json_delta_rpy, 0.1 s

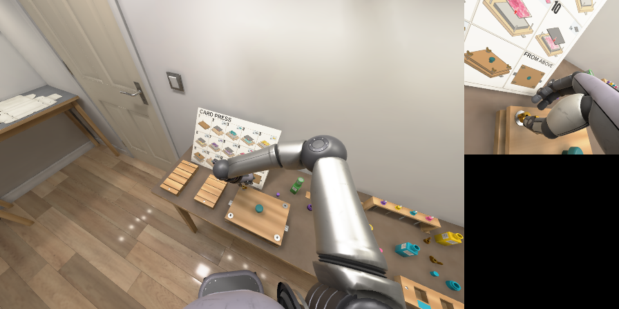R 481 -90 890, 0 0 -100, 35 -94 0, 19, tips 12 23 105, 20 55 105, 5 55 105, -8 34 55. Base. Head -5 49. Camera 129 -8 1491, 66 -6 -75, -9 -100 0

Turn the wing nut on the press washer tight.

{"arm": {"position": {"x": 0.0, "y": 0.5, "z": 0.0}, "rotation": {"roll": 0.4, "pitch": 0.2, "yaw": 12.4}}}
